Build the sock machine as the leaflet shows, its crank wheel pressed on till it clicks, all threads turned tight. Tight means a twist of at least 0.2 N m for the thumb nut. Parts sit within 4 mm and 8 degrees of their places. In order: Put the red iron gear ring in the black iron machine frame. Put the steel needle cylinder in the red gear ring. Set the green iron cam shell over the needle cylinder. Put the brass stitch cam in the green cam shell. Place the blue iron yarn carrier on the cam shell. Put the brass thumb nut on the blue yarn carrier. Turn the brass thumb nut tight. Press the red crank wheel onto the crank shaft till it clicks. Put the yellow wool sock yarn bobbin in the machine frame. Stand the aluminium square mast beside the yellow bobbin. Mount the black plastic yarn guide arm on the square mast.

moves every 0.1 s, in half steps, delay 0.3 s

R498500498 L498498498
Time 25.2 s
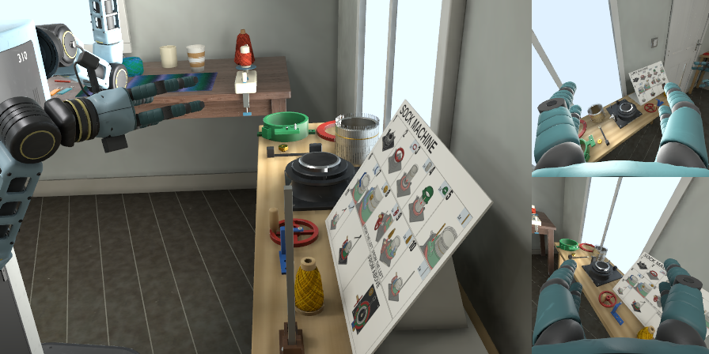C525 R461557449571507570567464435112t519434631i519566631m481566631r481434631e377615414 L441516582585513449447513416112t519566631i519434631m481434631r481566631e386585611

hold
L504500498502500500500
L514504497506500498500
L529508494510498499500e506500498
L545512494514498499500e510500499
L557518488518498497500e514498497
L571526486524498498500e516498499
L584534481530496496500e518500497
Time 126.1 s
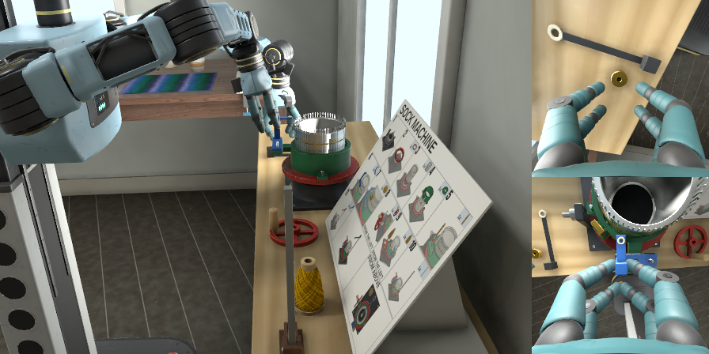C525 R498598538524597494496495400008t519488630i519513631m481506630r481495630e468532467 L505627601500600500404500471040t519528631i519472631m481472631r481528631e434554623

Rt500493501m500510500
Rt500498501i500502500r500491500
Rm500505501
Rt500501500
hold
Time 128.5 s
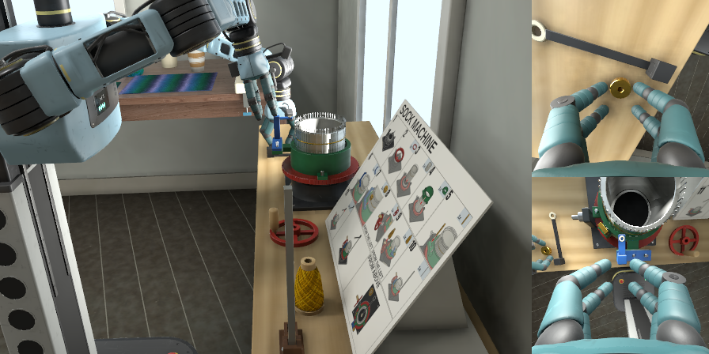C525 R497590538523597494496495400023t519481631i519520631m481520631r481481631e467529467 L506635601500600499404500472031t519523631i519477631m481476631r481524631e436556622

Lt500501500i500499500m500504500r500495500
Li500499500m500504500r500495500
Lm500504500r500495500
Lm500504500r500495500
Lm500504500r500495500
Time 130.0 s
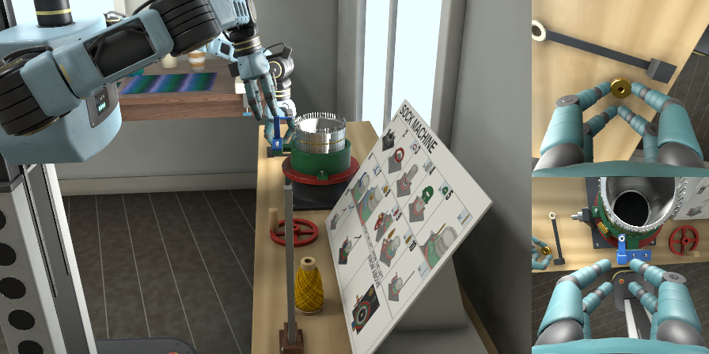C525 R497590538523597494496495400023t519481631i519520631m481520631r481481631e467529467 L506635601500600499404500472024t519520631i519481631m481489630r481504630e436556622

Lt500499500i500503499m500503499r500497499
Lt500490497i500515494m500515492r500485492
L497498499t500483494i500527488m500525485r500475484
Lt500479491i500531484m500529480r500470479
Li500529485
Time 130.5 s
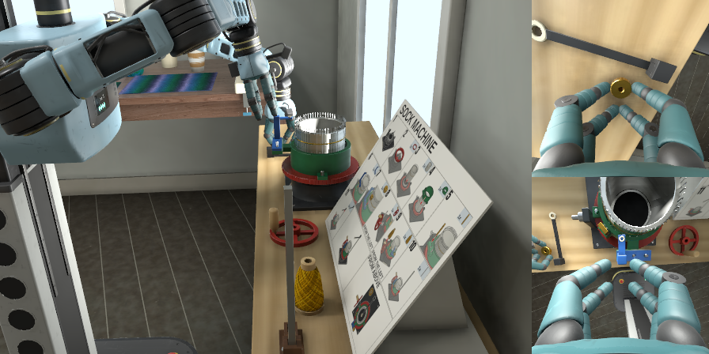C525 R497590538523597494496495400023t519481631i519520631m481520631r481481631e467529467 L506635601500600499404500472023t519521631i519481631m481492631r481504631e436556622

hold
Li500529485
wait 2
R509484469503484496500t500495500i500504500m500505500r500494500 L495474496
R520470438506466495500 L489446492502496499500
R532458409512448492500i500504500 L469416480502486499500
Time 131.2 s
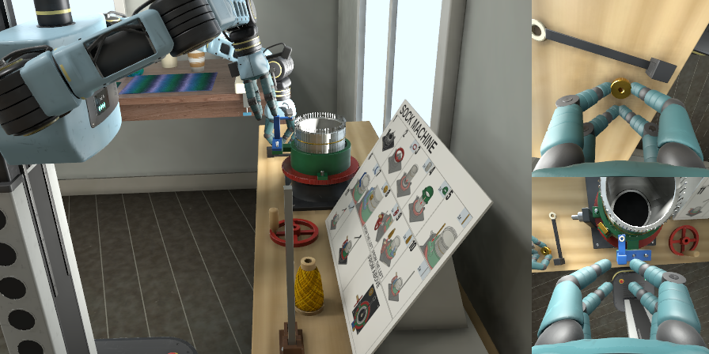C525 R497590538523597494496495400023t519481631i519520631m481520631r481481631e467529467 L506635601500600499404500472020t519519630i519483630m481493630r481503630e436556622

R535454394514440493500r500498500 L448398464500474500500
R538460390513438491500 L431386450500464500500
R538470390512436489500 L425380437501454502500
R539488392511438486500 L431384419501442502500
R541502391511438483500e479530363 L442394401499432503500
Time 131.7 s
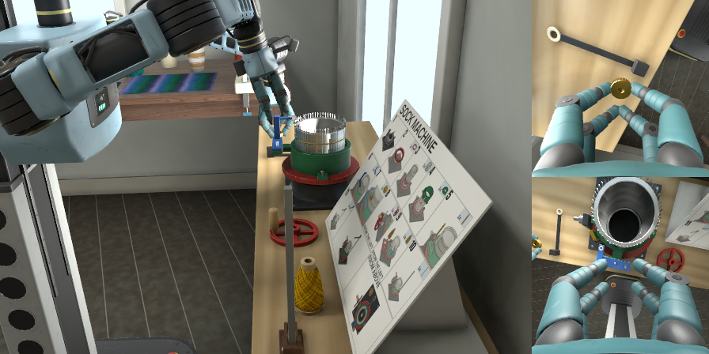C525 R503583522528596510529502404032t519476631i519524631m481524631r481475631e470525442 L499619596501600500408501461020t519519630i519483630m481493630r481503630e428552625

R541516391511438481500 L457412387499424503500e532474488
R539526392511440481500 L470426380498420501500
R535530401509446482500 L477438377498418501500
R529526417509454482500 L482442374498418501500
R520516447505470488500 L484444373498418501500
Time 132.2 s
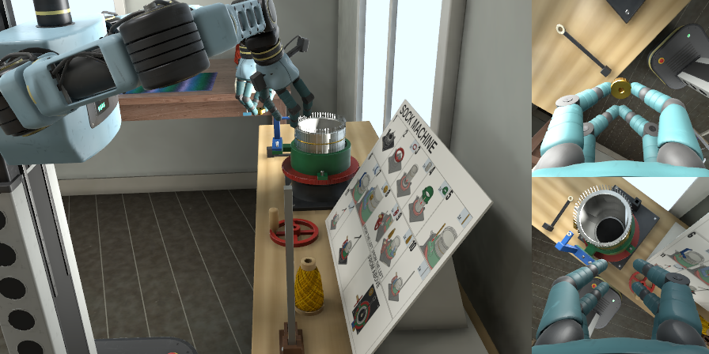C525 R512583501529590531568503427032t519476631i519524631m481524631r481475631e466532413 L488599577501600500436501423020t519519630i519483630m481493630r481503630e429548625

R509508473 L485446375498418501500
L487450374498418501500
L492458376498418501500e585458425
L512482375497420499500e586464413
L533512377497422499500e582476406
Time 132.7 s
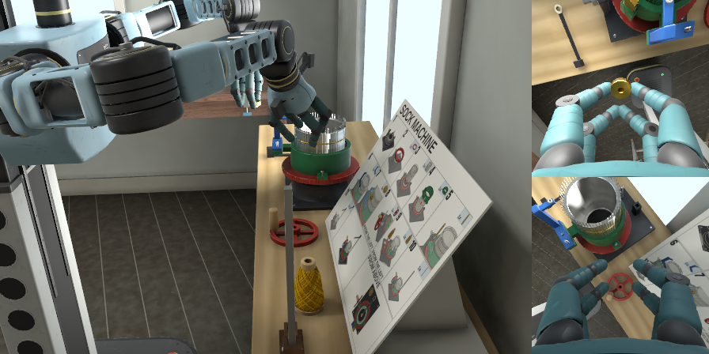C525 R516586490528587541582500443032t519476631i519524631m481524631r481475631e461539402 L486587551501600501490501401020t519519630i519483630m481493630r481503630e446541615

L553544389499432498500
L563566409499444498500
L553570437499462498500
L535564464497478499500
L517542485
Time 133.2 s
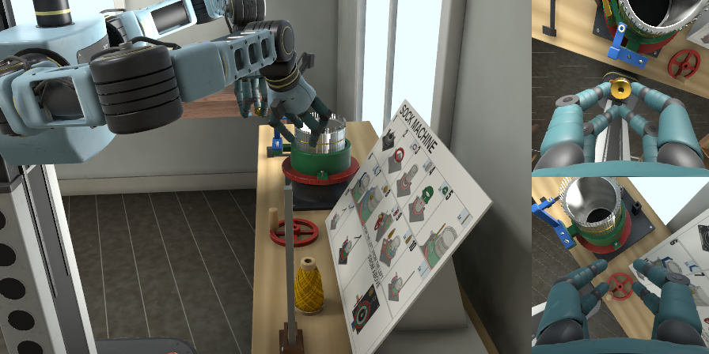C525 R516586490528587541582500443032t519476631i519524631m481524631r481475631e461538402 L493590527500600501541501409020t519519630i519483630m481493630r481503630e463537596

L504522495
hold
hold
hold
hold
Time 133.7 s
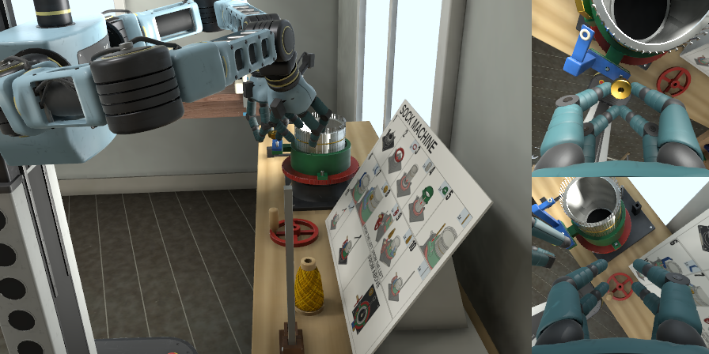C525 R516586490528587541582500443032t519476631i519524631m481524631r481475631e461538402 L498599522500600500549500413020t519519630i519483630m481493630r481503630e466541591

hold
R496498502 L499498503
hold
L499500503
hold
R498500501 L498500501
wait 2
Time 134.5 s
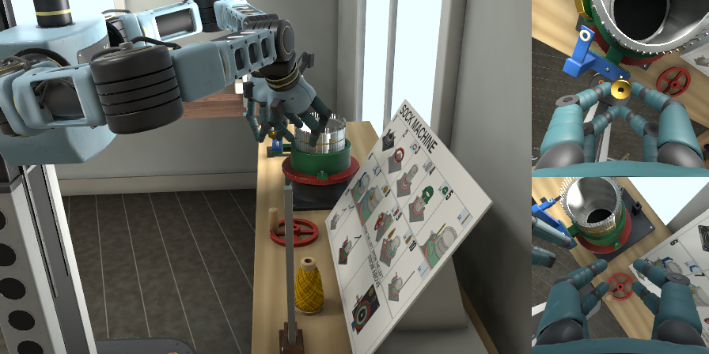C525 R516586490528587541582500443032t519476631i519524631m481524631r481475631e461538402 L498599522500600500549500413020t519519630i519483630m481493630r481503630e466541592

L498500501501500497500
L500504500501498497500
L503506501503498496500
L503508501
L503508501501500497500
L500508500
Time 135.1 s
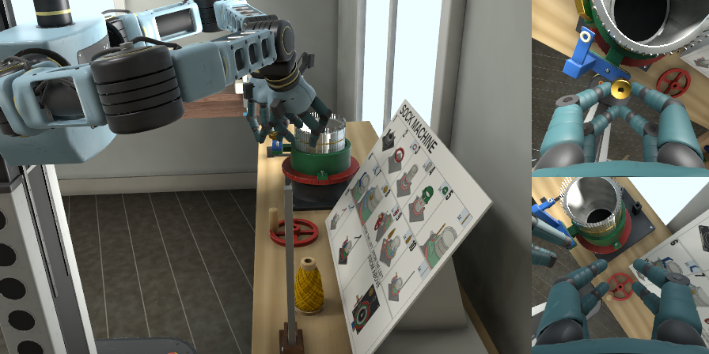C525 R516586490528587541582500443032t519476631i519524631m481524631r481475631e461538402 L498599522501600501550500413020t519519630i519483630m481493630r481503630e466541591

L498508501
L498508501
L498510501
L498498501t500482493i501529485
hold
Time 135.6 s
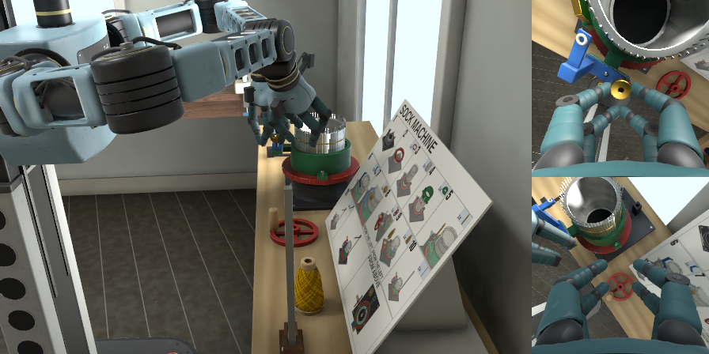C525 R516586490528587541582500443032t519476631i519524631m481524631r481475631e461538402 L499601523503600501550500413020t519519629i519483630m481493630r481503630e466541591

hold
hold
hold
hold
L498494501
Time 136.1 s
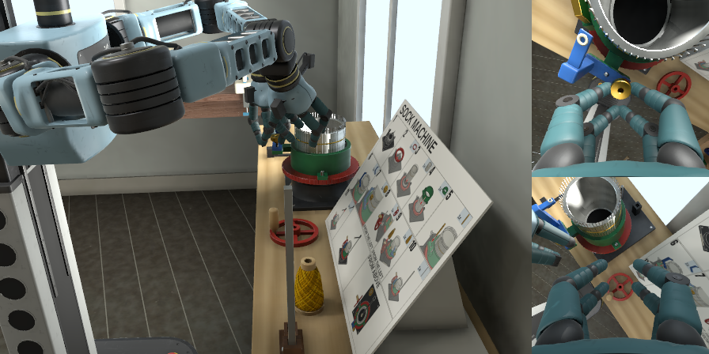C525 R516587490528587541582500443032t519476631i519524631m481524631r481475631e461538402 L499601523502600501550500413019t519518629i519483630m481493630r481503630e466541591

L498490501
hold
hold
L497496499
hold
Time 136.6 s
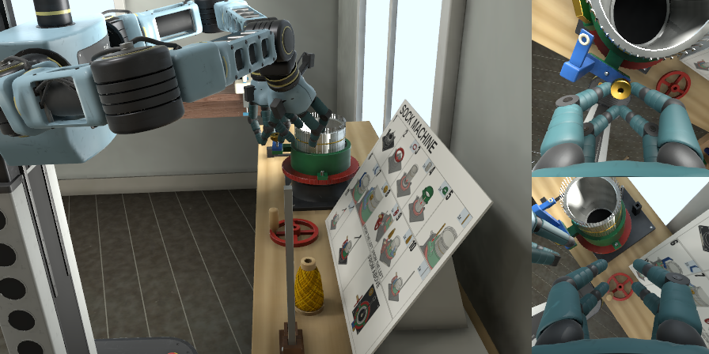C525 R516586490528587541582500443032t519476631i519524631m481524631r481475631e461538402 L499600523502600501550500413019t519518629i519483630m481493630r481503630e466541591

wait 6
Li501530484
L498500501
L499504503500498500500
L500508504
L500508504
L499508503i501530484
L498508501i501530484
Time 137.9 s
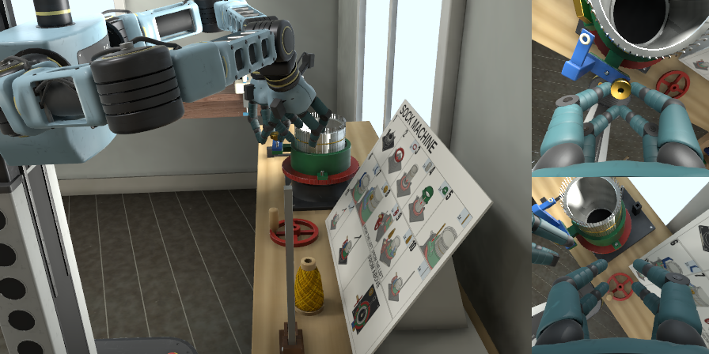C525 R516586490528587541582500443032t519476631i519524631m481524631r481475631e461538402 L499600523502600501550500414019t519518629i519483630m481493630r481503630e466541591

L498508501i501530484
L498510501i501530484
L498510501i501530484
Li501530484
Li501530484
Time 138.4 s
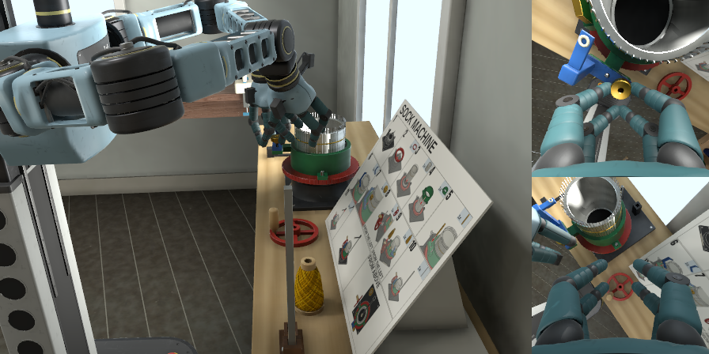C525 R516586490528587541582500443032t519476631i519524631m481524631r481475631e461538402 L499602523502600501551500414019t519518629i519483630m481493630r481503630e466542592

Li501529484
Li501529484
Li501529484
Lt499486495i501524489m500523486r500476485
Lt500494499i500510497m500509496r500490496
Lt500501500i500499500m500499500r500501500
Lt500503500i500497500m500497500r500503500
Lt500504500i500495500m500496500r500505500
Lt500509500i500492500m500486500r500517500
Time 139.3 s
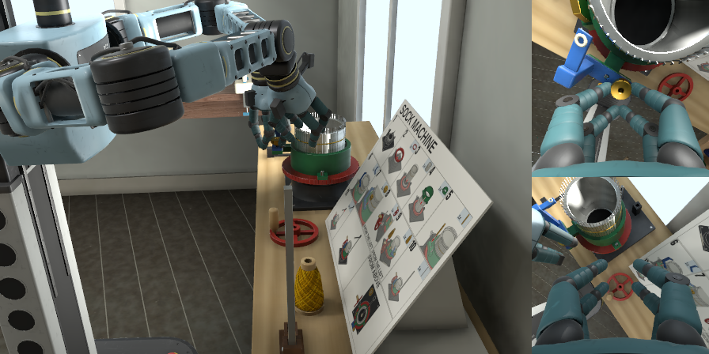C525 R516586490528587541582500443032t519476631i519524631m481524631r481475631e461538402 L499603523502600501551500414021t519520630i519482630m481492631r481504631e466542592

Lt500507501m500486500r500518500
Lt500502501i500498500
Lt500497501m500494500
hold
hold
